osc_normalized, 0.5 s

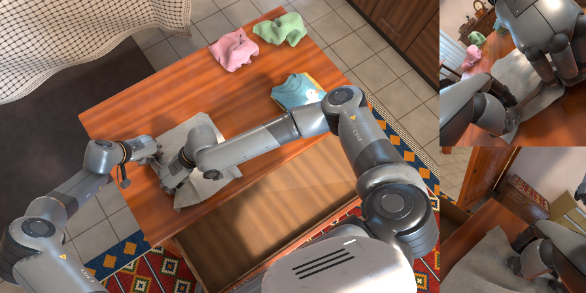R 453 52 782, 0 0 -100, 3 100 0, 0, tips 17 47 120, 25 59 124, 6 56 124, -13 53 121. L 571 84 776, 0 0 -100, -18 98 0, 0, tips 18 -45 119, 25 -61 124, 6 -59 124, -13 -56 121. Base. Camera 143 74 1834, 32 -17 -93, -50 -87 -1

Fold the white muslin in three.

[-0.001, 0.003, 0.028, 0.000, 0.000, 0.000, 1.00, 0.000, 0.000, 0.000, 0.000, 0.000, 0.000, 0.000, 0.000, 0.000, 0.000, 0.000, 0.000, 0.005, -0.001, 0.027, 0.010, 0.005, -0.012, 1.00, 0.006, -0.010, -0.004, 0.000, 0.000, 0.000, 0.000, 0.000, 0.000, 0.001, 0.009, 0.000, 0.000, 0.000, 0.000]
